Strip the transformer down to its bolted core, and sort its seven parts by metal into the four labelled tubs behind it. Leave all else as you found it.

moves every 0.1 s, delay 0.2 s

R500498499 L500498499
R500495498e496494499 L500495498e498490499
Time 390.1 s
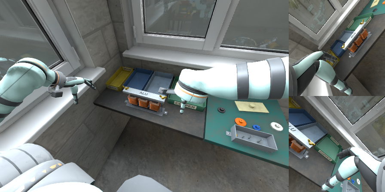C547 R536592323500600500549500587081t513490603i518589604m503590605e584520265 L429590338500600500451500413080t513510603i518411604m503411605e374570263

R500487498501500500500e492480496 L500488498501500500500e494473496
R500479498e489470493 L500479497e493462496
R500475497e489469493 L500475497e495462499
R501476498e490471494 L500475498e496465500
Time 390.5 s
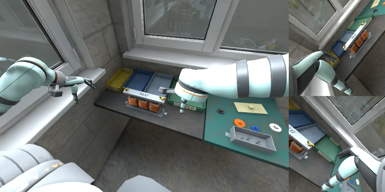C547 R536591324500600500549500587081t513490603i518589604m503590605e583518265 L429589339500600501451500413080t513510603i518411604m503411605e373567263

R501478499e490473495 L501478499e497466501
R501480499e491475496 L501480500e497469501
R501483499e491477497 L501482500e498471501
R501488500e491481499 L501487499e498476500
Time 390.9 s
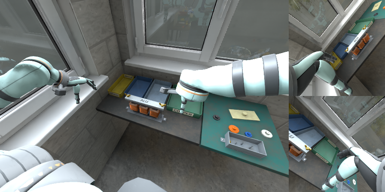C545 R539591328500600501549500587081t513490603i518589604m503590605e581515266 L432590343500600501451501413080t513510603i518411604m503411605e374561268

Re493490500 Le499487500
R500500498 L500499499500500500500
hold
R501497500500500500500 L501497499500500500500
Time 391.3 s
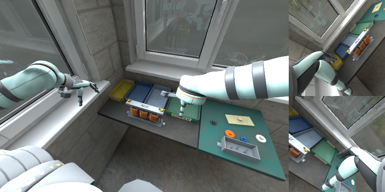C544 R541595331500600500549500587081t513490603i518589604m503590605e579514268 L433593346500600500451500413080t513510603i518411604m503411605e375558270

R501497499 L501497498
B502501498
B509504486
B521508469
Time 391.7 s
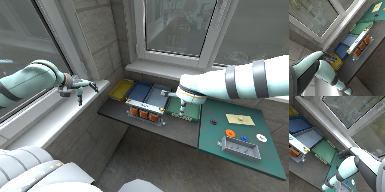C544 R540595331500600500549500587081t513490603i518589604m503590605e579514267 L433593346500600500451500413080t513510603i518411604m503411605e374557270

B532512453
B538514446
B537514446
B531512455
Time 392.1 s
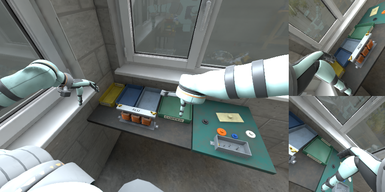C544 R541594332500600501549499587081t513490603i518589604m503590605e578514269 L434592347500600501451501413080t513510603i518411604m503411605e374558268

B520507471
hold
hold
hold
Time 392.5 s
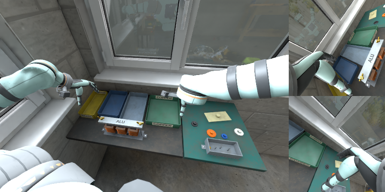C545 R540595328500600499549501587081t513490603i518589604m503590605e578513263 L433593344500600499451499413080t513510603i518411604m503411605e373557265

hold
hold
hold
hold
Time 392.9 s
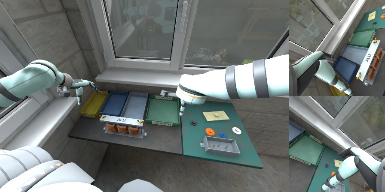C544 R541594331500600501549499587081t513490603i518589604m503590605e579514269 L433592347500600501451501413080t513510603i518411604m503411605e375558272

hold
hold
hold
R507499495 L502507500500497500500t500497501i500503501m500504500
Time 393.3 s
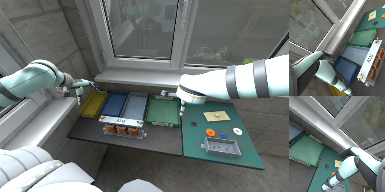C544 R540595330500600500549500587081t513490603i518589604m503590605e579514267 L433593346500600500451500413080t513510603i518411604m503411605e374557269

R515500492 L505518503500494500500t500491501i500509501m500509500
R523499488 L507528504500491500500t500488501i500511501m500512500
R526499485 L508535503500489500500t500488500i500512500m500512500
R522498486 L509539503501487500500t500489500i500511500m500512500
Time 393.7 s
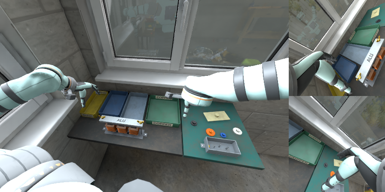C544 R545595328500600500549500587081t513490603i518589604m503590605e582513266 L435599347500600500457500410076t513505605i518417606m504416605e375558271

R516498489 L509541503501486500500t500489500i500511500m500512500
R509498494 L507541503500487500500t500489500i500507500m500504500e507523514
L506539503500489500500t500498500i500501500m500501500
L505532501500494500500t500498500i500502500m500501500
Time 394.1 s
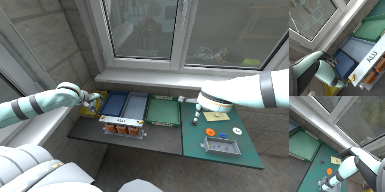C544 R553595323500600500549500587081t513490603i518589604m503590605e589511261 L438617349500600500475500403048t513492605i518431606m504431605e376562277

L502524499t501484497i500512498m500508499
L501517498t500499500i500502500m500502500
L501511498t500492499i500505499m500504499
L501505498t499507501i500495501m500498501
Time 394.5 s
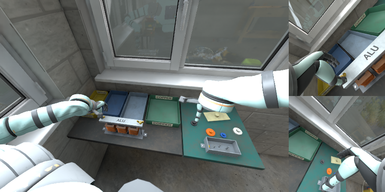C544 R553595323500600500549500587081t513490603i518589604m503590605e590511260 L439631350500600500483500401034t513482604i518438605m504434605e379572279

R500499498 L500500499m500499500
hold
Lt500503500i500498500
hold
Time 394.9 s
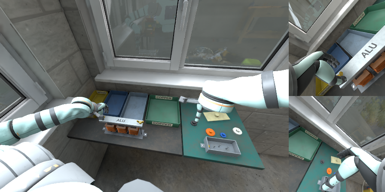C544 R553595323500600500549500587081t513490603i518589604m503590605e590511260 L440634350500600500483500401039t512486605i518435606m504434605e380575279

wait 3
R501497498
L500497498
R501498498
hold
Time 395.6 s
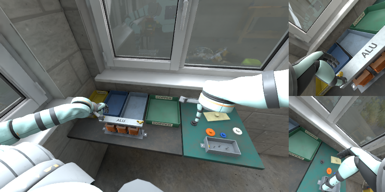C544 R553594323500600500549500587081t513490603i518589604m503590605e590511260 L440634350500600500483500401042t512488604i518433605m504433605e380575279

hold
L502499505
L504499510
L504499511
L503498510
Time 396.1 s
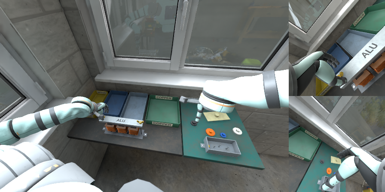C544 R554594323500600500549500587081t513490603i518589604m503590605e590511260 L440634351500600500483500401042t512488604i518433605m504433605e380575280

L502498509
L502498510t501493500
L502498510t501489500
L502499509t501484500
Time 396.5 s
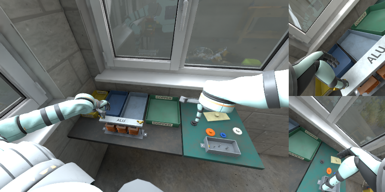C544 R554594323500600500549500587081t513490603i518589604m503590605e590511260 L441634355500600499483499401051t512497604i518433605m504433605e382576284

L502498509t501479500
L502498508t501475499
L502498508t501471499
Lt501468498
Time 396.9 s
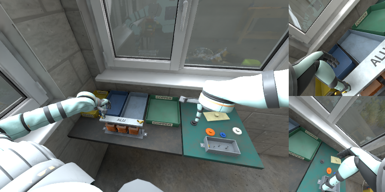C544 R554594324500600500549500587081t513490603i518589604m503590605e590511262 L441634359500600499483499402058t513504604i518433605m504433605e383577287

L502499508t501465497
Lt501462495
L502498509t501460494
Lt502459493
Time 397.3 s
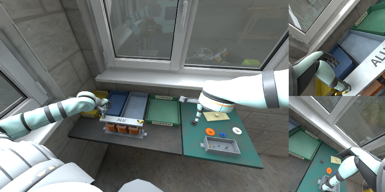C544 R554594324500600500549499587081t513490603i518589604m503590605e590511262 L442634359500600500483500402058t513504604i518433605m504433605e384577288

Lt501460492
Lt500492498
Lt499516505
Lt501508505m500495500
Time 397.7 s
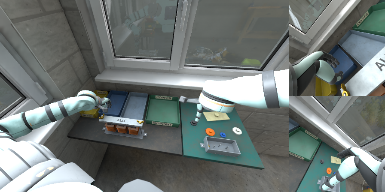C544 R553594323500600500549500587081t513490603i518589604m503590605e590511260 L442634360500600500483500401021t514467599i518433605m504433605e384577287

Lt502495503m500481500
R500498498 Lt500503502m500478500
Lt498518501m500477498
Lm500477495
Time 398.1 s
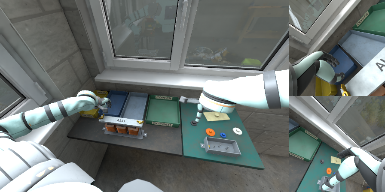C544 R554594323500600500549500587081t513490603i518589604m503590605e590511260 L442633360500600500483500401030t514473603i518433605m503428605e384577287

Lm500481495
Lm500485496
L500498497m500489496
Lm500491497
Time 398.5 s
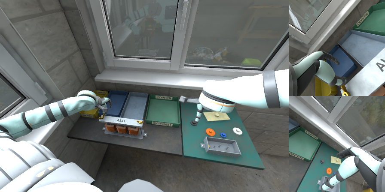C544 R553594323500600500549500587081t513490603i518589604m503590605e590511260 L442634360500600500483500401060t512489605i518433605m503399602e384577286

Lt499502500m500494497
hold
Lt500503501
hold
